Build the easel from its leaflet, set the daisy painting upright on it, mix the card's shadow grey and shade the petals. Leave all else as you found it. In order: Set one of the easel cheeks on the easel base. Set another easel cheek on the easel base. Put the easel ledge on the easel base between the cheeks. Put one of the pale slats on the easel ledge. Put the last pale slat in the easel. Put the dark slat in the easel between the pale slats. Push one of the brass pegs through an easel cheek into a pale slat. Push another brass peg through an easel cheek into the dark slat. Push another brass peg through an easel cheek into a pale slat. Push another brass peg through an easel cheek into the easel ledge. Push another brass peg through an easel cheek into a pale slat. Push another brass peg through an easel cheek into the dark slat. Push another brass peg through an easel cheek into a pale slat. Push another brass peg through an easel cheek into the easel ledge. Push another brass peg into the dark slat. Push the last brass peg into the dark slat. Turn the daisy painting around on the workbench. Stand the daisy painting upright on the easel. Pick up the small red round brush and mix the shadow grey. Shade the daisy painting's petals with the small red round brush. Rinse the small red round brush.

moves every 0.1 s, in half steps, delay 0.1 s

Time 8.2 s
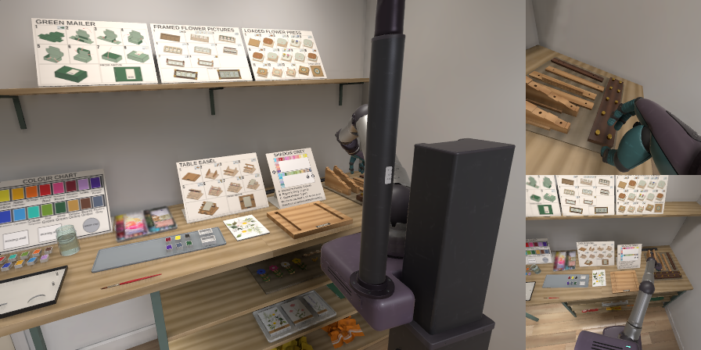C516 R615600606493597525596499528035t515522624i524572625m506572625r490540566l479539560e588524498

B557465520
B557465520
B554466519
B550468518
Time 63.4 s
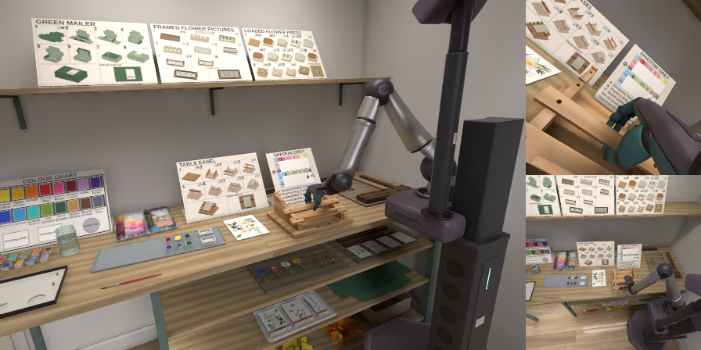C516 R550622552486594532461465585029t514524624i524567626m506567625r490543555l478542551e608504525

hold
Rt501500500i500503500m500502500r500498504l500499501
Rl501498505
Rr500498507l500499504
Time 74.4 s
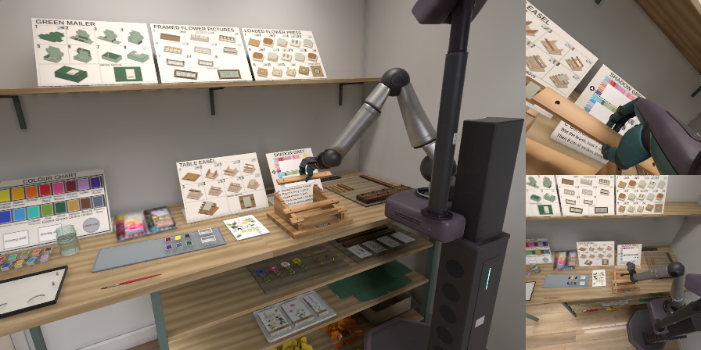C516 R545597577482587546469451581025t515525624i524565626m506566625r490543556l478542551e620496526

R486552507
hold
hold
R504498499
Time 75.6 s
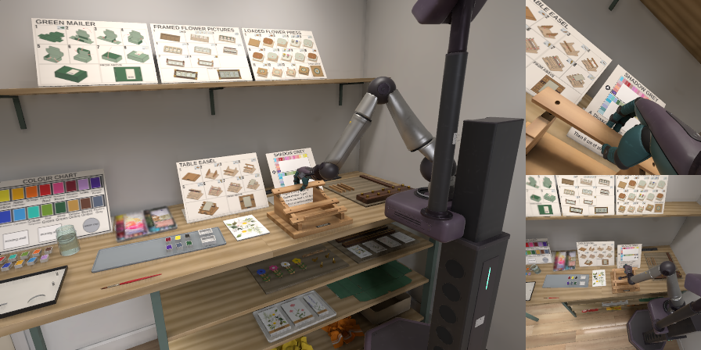C516 R540607576479586547465449578025t515525624i524565626m506566625r490543556l478542551e611502529

R500520506t502512497i500493498m499494497
R499520504
R502512499
R505508495
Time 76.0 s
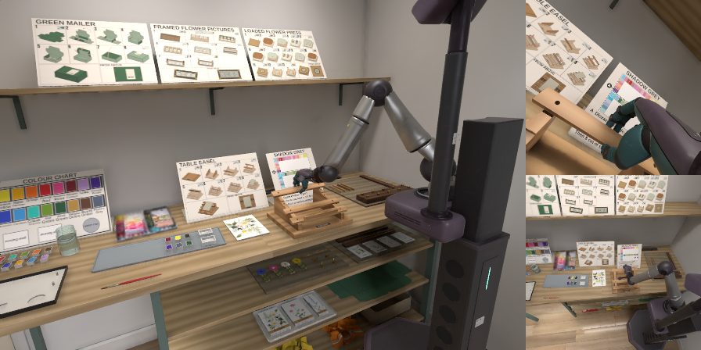C516 R539610577479586547465448578025t516525624i524565626m506565625r490543556l478542551e609504530

R505502497490500498500m500496499
R501502502483500494500
R499500506476500490500
R499500506476500488500
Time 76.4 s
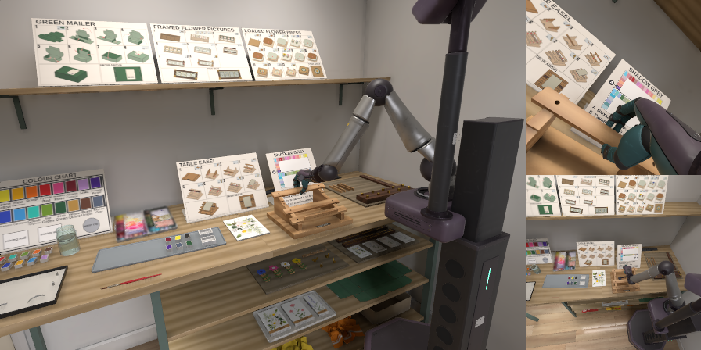C516 R540611577480588544464452580025t516525624i525565626m506566625r490543556l478542551e610504531

R499500504482500491500
hold
R500502500
R502502500
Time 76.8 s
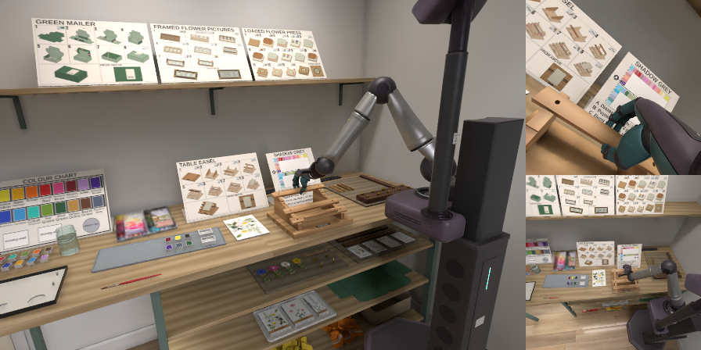C516 R539611577485593533462464585025t516526624i525566626m506566625r490543556l478542551e613502532

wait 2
R502498500
R502496499
hold
R500496498
R500500498
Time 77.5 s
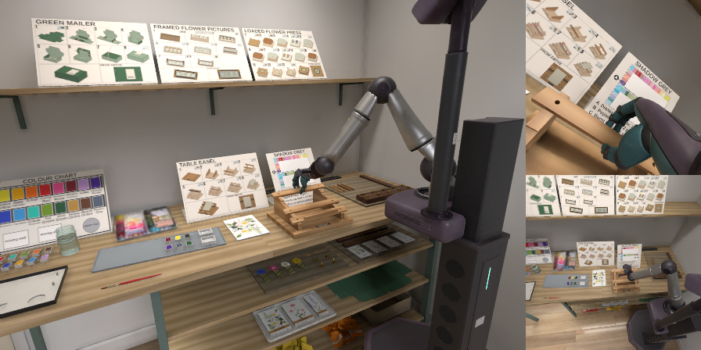C516 R539611577485593533462464585025t516525624i525566626m506566625r490543556l478542551e613502532

R500502500
hold
R502502500
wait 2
Rt501506499i499496499m500497499
Rt500501500i500500501m500500501
Rt500498500i500502500m500502500
Rt500496500i500504500m500505500
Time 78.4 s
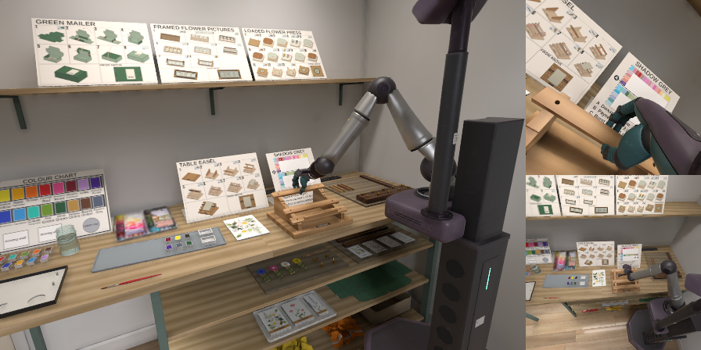C516 R539611577485593533462464585027t516525624i525566626m506566625r490543556l478542551e613502533

Ri500504499
hold
Rt500501500i500504500r500498504l500499504
Rt500501500i499502500r500499503l500499503
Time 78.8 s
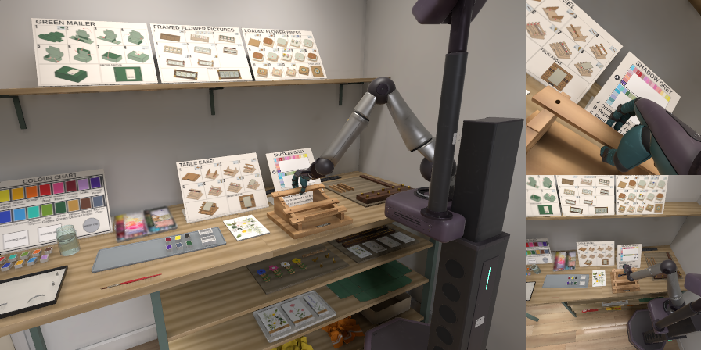C516 R539612577485593533462464585035t515521624i525570626m506571625r490543556l478542551e613503533

Rr500498507l501498506
Rl500500503
Rm500501500r500500504l500500503
Rr500500502l500500502
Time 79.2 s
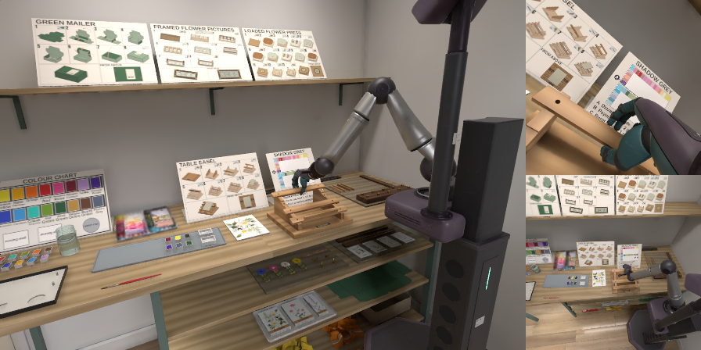C516 R539612577485593533462464585035t516522624i524572626m506571625r490541562l478540556e613503533

Rr500500502
hold
R507480496t499499500r500500502l501500501
R517446490
R539424501498508500500
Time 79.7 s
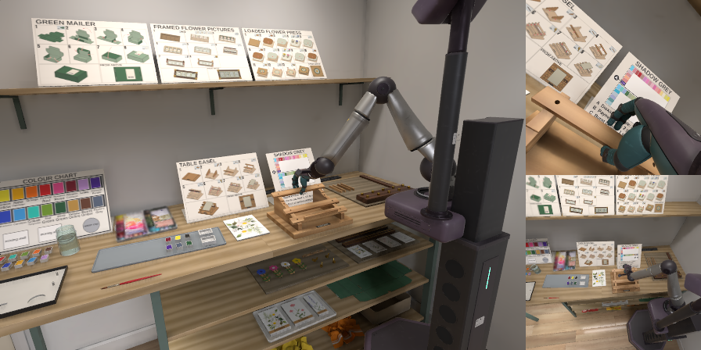C516 R539610577485593533462464585035t515522624i524572626m506572625r490541566l479540558e613502532

R567426529496520499500l500499501
R588442559492530498500
R598454578492536498500
R601460583492536498500
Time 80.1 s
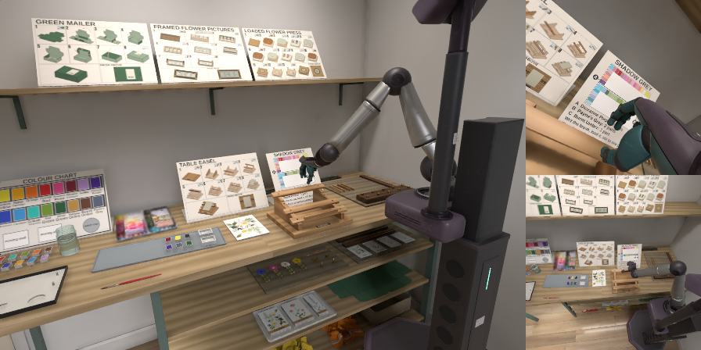C516 R548600581488594532470466589036t515521624i524572626m506572625r490541566l479539559e624495529

R603466583492536498500
R604472586492536498500
R606480586492536500500
R606488588492538500500
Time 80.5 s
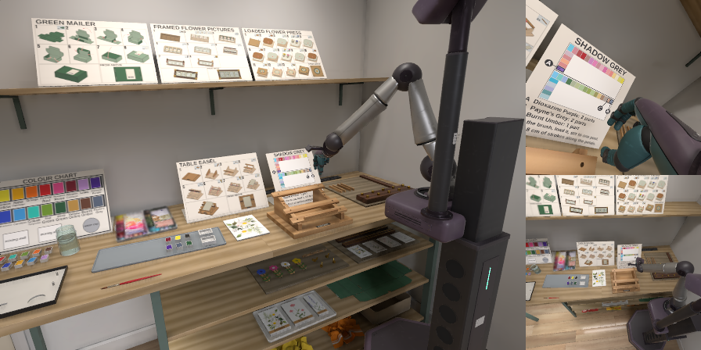C516 R568593597497596529492471595036t515521624i524572626m506572625r490541566l479539560e633492529

R606492586492538500500
R608496587492538500500e520502526
R608498587492536500500
R608498589492536500500
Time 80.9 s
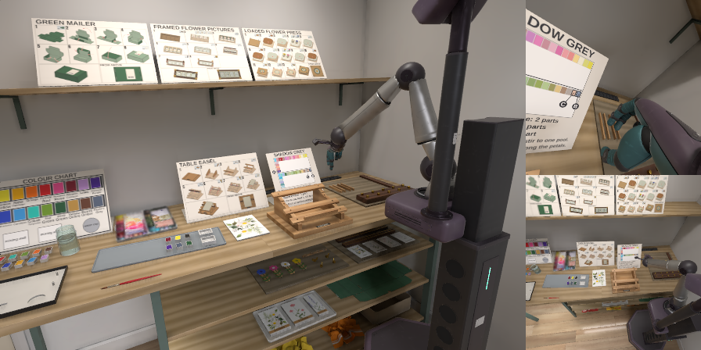C516 R586592612502597524514476596036t515521624i524572626m506572625r490541566l479539560e637491531

R608498589492538500500
R608498587493538502500
R608498587493538502500
R608496587493536504500
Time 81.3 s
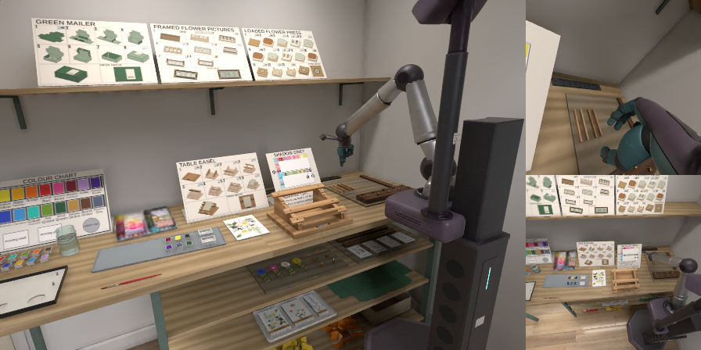C516 R605593628506598518535481592036t515521624i524572626m506572625r490541566l479539560e639492537

R608498587493536504500
R608498589495536505500
R608498587495538505500
R608500587495538505500e518532568
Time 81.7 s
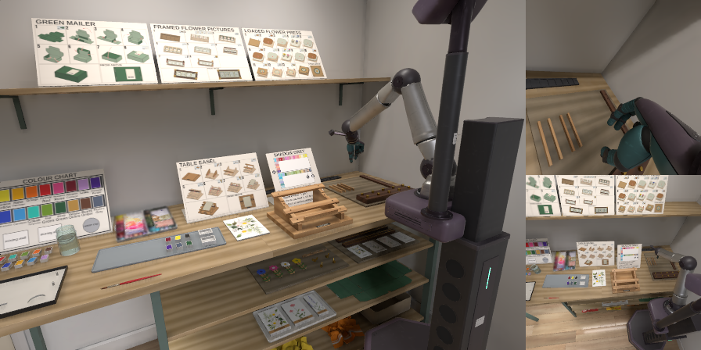C516 R623592643507599512554486583036t515521624i524572626m506572625r490541566l479539560e640495545

R608502587495538505500
R606512586495536505500
R604524586495536505500
R601540581495534505500
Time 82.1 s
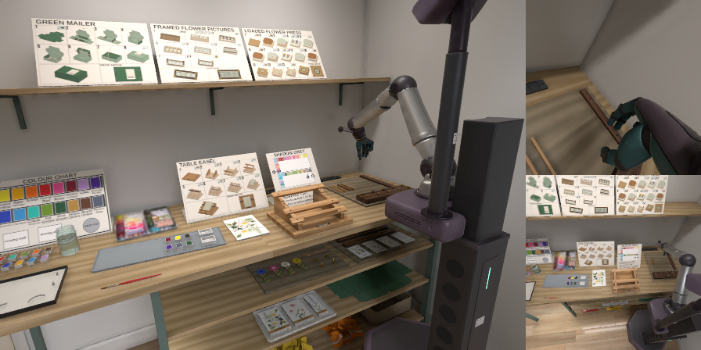C516 R641594658506600506572491569036t515521624i524572626m506572625r490541566l479539560e644501557

R598554578497532505500
R595566575497530505500
R591572572497530505500e532590586
R586578569497530505500
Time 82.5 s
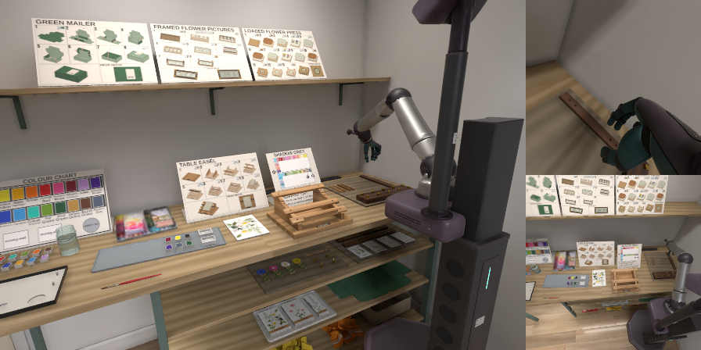C516 R658603672504600502584496554036t515521624i524572626m506572625r490541566l479539560e647513572

R581582564499530506500
R564588549499522506500
R540594531
R517580513
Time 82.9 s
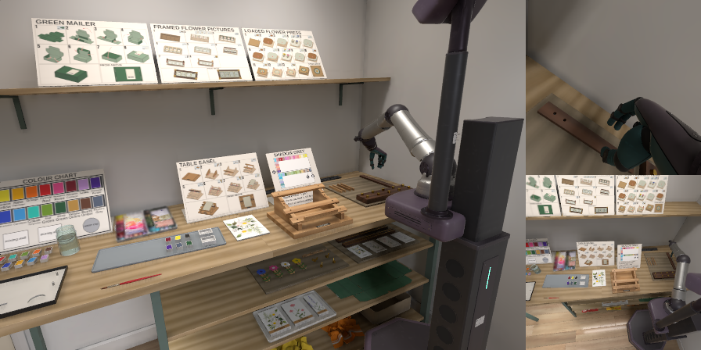C516 R671618682500600499592500540036t515521624i524572626m506572625r490541566l479539560e652531585

R506548501502502499500
hold
hold
R500498498
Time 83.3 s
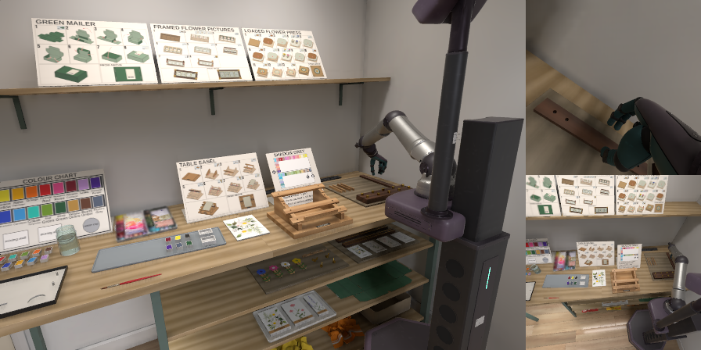C516 R672626683500600500592500538036t515521624i524572626m506572625r490541566l479539560e652538589

hold
R500514498
R500540498500500502500
R500560498
R500562498
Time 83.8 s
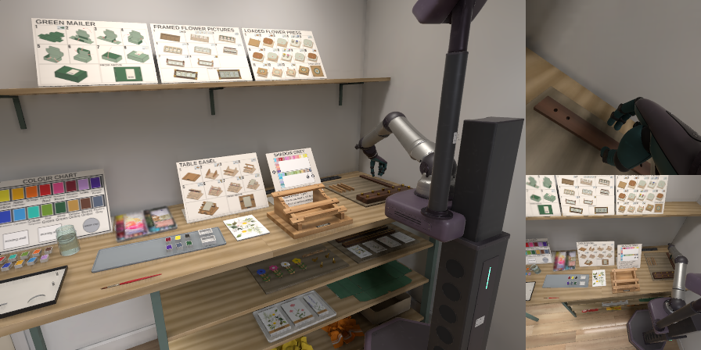C516 R672630683500600500592500538036t515521624i524572626m506572625r490541566l479539560e652539589

R500546498
hold
R500508498
hold
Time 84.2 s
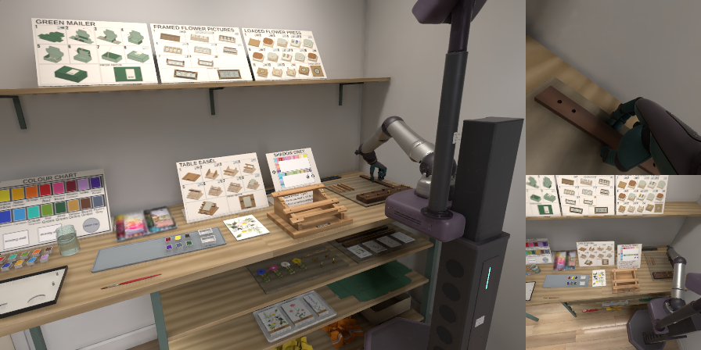C516 R672638683500600500592500538036t515521624i524572626m506572625r490541566l479539560e652544591

Rt500505500i500494500m500495500
hold
Ri500494500m500495500
Rt500504500i500493500m500495500
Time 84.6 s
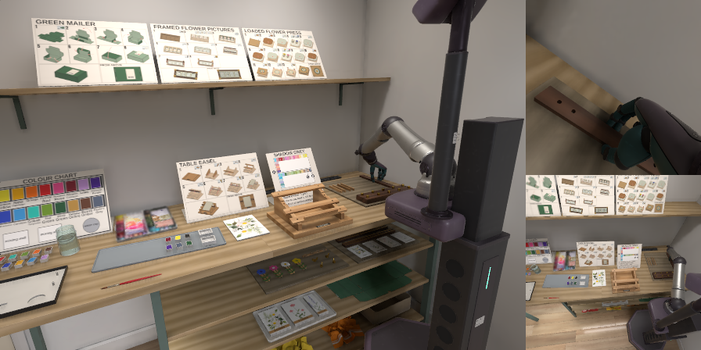C516 R672638683500600500592500538029t515525624i524568626m506568625r490541566l479539560e652544591

Rt500502499i500497499m500499499
Rt501506499i499496499m500498499r500500498l500500499
Rt501511497i499495498m500497498r500500497l501500497
Rt501512497m500496498
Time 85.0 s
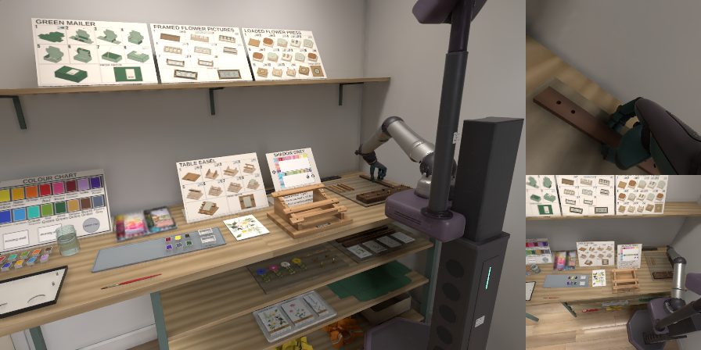C516 R672638683500600500592500538027t515525624i524566626m506567625r490541565l478539559e652544591

R500488498t501512497i499493498m500495498r500500497l501501497
R500468498r500500497l501501497
R500448498t501511498m500495499
R501438496r500500497l500500498
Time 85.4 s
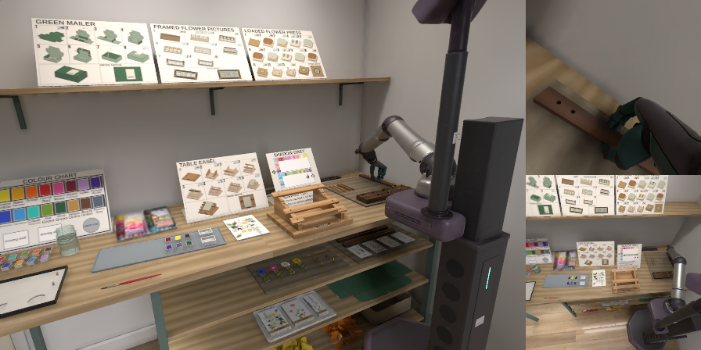C516 R672635683500600500592500538026t515526624i524566626m506567625r490541562l479540555e652543591

R501446496l500500498
hold
Rr500501497l500501498
hold
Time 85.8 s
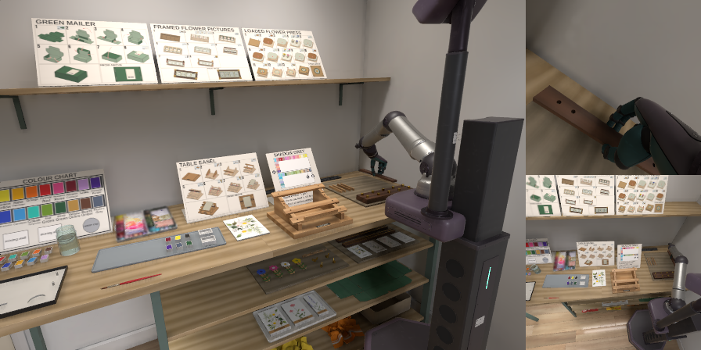C516 R672628683500600500592500538026t515526624i524566626m506567625r490540559l479540553e652538589

hold
hold
Rr499501499l500501499
R499496498
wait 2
R478466474501492496500e493456478
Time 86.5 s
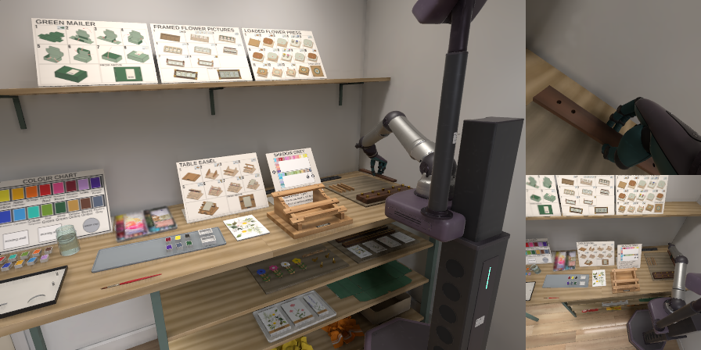C516 R672627683500600500592500538026t515526624i524566626m506567625r490542556l478542551e652538589

R452434451503484495500
R432406434506476493500
R428402426504474493500
R430402427504474493500
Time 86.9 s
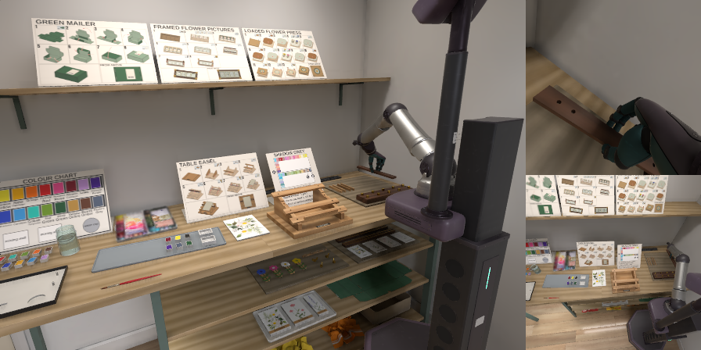C516 R666619677502600502589497545026t515526624i524566626m506567625r490542556l478542551e649526583

R430404427504474493500
R428408426504474493500
R423418421504474493500e486428414
R416436415504472493500e489434413
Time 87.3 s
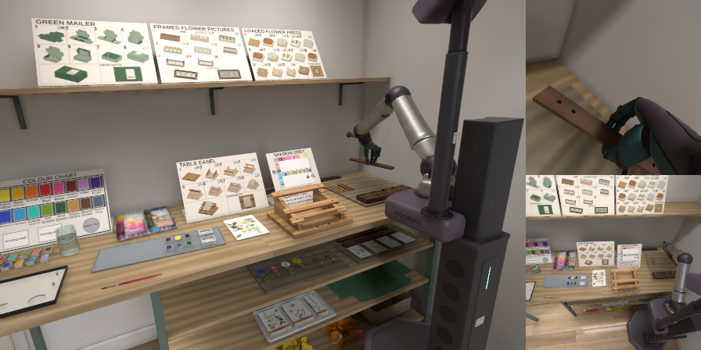C516 R653603665506600505581492559026t515526624i524566626m506567625r490542556l478542551e644509567

R410454407506468493500e489442413
R406472404508464492500e484450414
R403486402508464492500e485458420
R403494402508464492500
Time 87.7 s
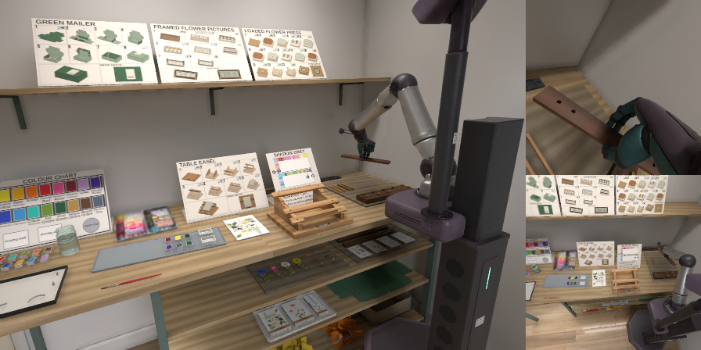C516 R638593650509599511568486572026t515526624i524566626m506567625r490542556l478542551e642498552

R403498400508464494500
R403500400510464494500
R405500400510464494500
R405500402510464494500
